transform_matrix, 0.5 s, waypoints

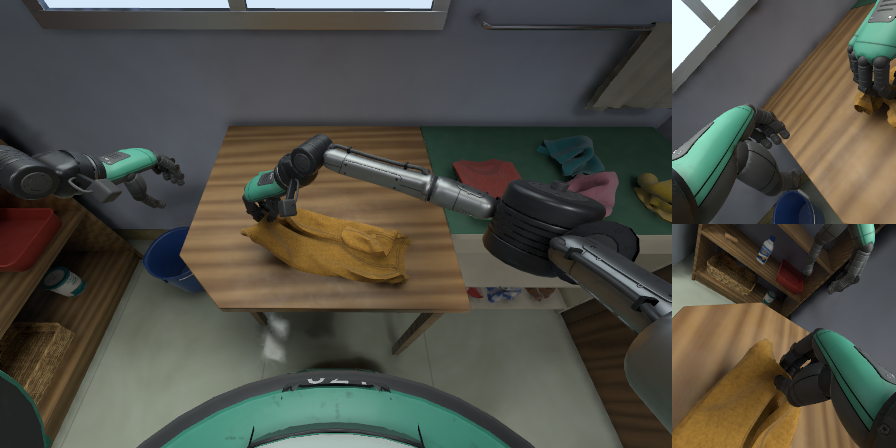R 460 156 871, 2 6 -100, 17 98 6, 2, tips 15 42 122, 19 59 125, 3 58 125, -13 54 121, -28 56 109. L 476 350 943, 16 -6 -98, -93 33 -18, 44, tips 15 -17 124, 21 -76 125, 4 -77 126, -13 -77 122, -27 -79 110. Base. Head 0 52. Camera 100 1 1362, 57 0 -82, 0 -100 0
right matrix: -0.985 0.172 0.016 0.460 0.173 0.983 0.058 0.156 -0.006 0.060 -0.998 0.871; gripper: 0.002; thumb: 0.015 0.042 0.122; index: 0.019 0.059 0.125; middle: 0.003 0.058 0.125; ring: -0.013 0.054 0.121; little: -0.028 0.056 0.109
left matrix: -0.337 -0.927 0.164 0.476 -0.942 0.331 -0.064 0.350 0.005 -0.176 -0.984 0.943; gripper: 0.044; thumb: 0.015 -0.017 0.124; index: 0.021 -0.076 0.125; middle: 0.004 -0.077 0.126; ring: -0.013 -0.077 0.122; little: -0.027 -0.079 0.110
base: 0.000 0.000 0.000
head: 0.002 0.902

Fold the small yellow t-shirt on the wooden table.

right matrix: -0.986 0.168 0.020 0.452 0.169 0.979 0.112 0.115 0.000 0.114 -0.993 0.915; gripper: 0.000; thumb: 0.019 0.071 0.107; index: 0.020 0.041 0.117; middle: 0.004 0.049 0.121; little: -0.028 0.055 0.109
left matrix: -0.337 -0.927 0.165 0.476 -0.942 0.331 -0.063 0.349 0.004 -0.176 -0.984 0.943; gripper: 0.045; thumb: 0.015 -0.018 0.124
head: 0.005 0.901
